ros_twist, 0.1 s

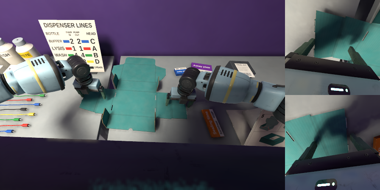R 484 -179 15, -1 0 -100, -5 -100 0, 109. L 503 284 46, -1 4 -100, -5 -100 -4, 110. Base. Head 2 56. Camera 145 3 591, 56 2 -83, 4 -100 0

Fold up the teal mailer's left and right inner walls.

right_twist: {linear: {x: 0.000, y: 0.000, z: 0.000}, angular: {x: 0.00, y: 0.00, z: 0.00}}
right_gripper: {position: 0.110}
left_twist: {linear: {x: 0.000, y: -0.035, z: 0.067}, angular: {x: -0.24, y: 0.02, z: 0.02}}
left_gripper: {position: 0.110}
cmd_vel: {linear: {x: 0.000, y: 0.000}, angular: {z: 0.00}}
head: {pan: 0.00, tilt: 0.00}
